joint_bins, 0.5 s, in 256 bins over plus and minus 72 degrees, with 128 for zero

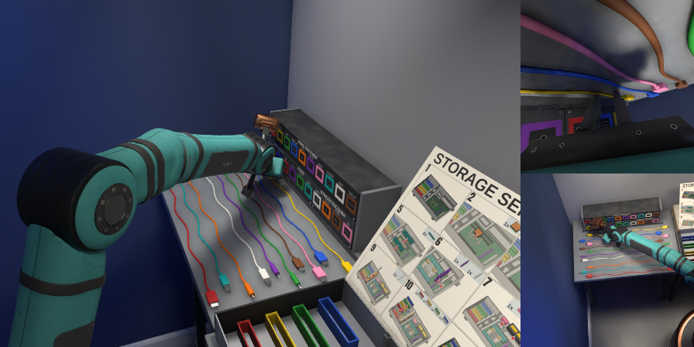R joints 10 21 91 19 20 -23, 1004 -133 16, 75 -1 -66, 2 100 0, 22. Camera -97 -401 641, 85 23 -48, 27 -96 2

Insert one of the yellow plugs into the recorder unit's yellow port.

128 128 128 128 128 128 10
